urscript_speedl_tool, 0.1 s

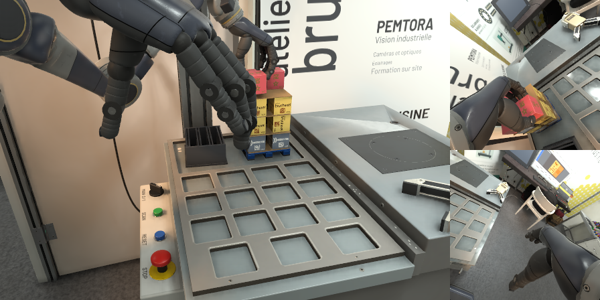R -48 117 287, 0 100 0, 100 0 -4, 96, tips 15 -12 123, 21 106 124, 4 106 125, -13 107 122, -28 104 102. L 73 217 857, 0 100 0, -98 0 -18, 43, tips 15 -16 125, 21 -74 126, 4 -74 126, -13 -74 122, -28 -70 109. Base. Camera 1157, -1 44 90, 100 2 0

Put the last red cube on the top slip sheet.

speedl(in_tool([0.000, 0.000, 0.000, 0.00, 0.00, 0.00]), a=5) # right
rq_move(0) # right
set_thumb([0.000, 0.000, 0.000]) # right
set_index([0.000, 0.000, 0.000]) # right
set_middle([0.000, 0.000, 0.000]) # right
set_ring([0.000, 0.000, 0.000]) # right
set_little([0.000, 0.000, 0.000]) # right
speedl(in_tool([0.000, 0.002, 0.040, -0.08, 0.03, 0.00]), a=5) # left
rq_move(177) # left
set_thumb([0.000, 0.060, 0.010]) # left
set_index([0.000, -0.030, 0.010]) # left
set_middle([0.000, -0.010, 0.010]) # left
set_ring([0.000, 0.000, 0.000]) # left
set_little([0.000, 0.000, 0.000]) # left
set_base([0.000, 0.000, 0.00])
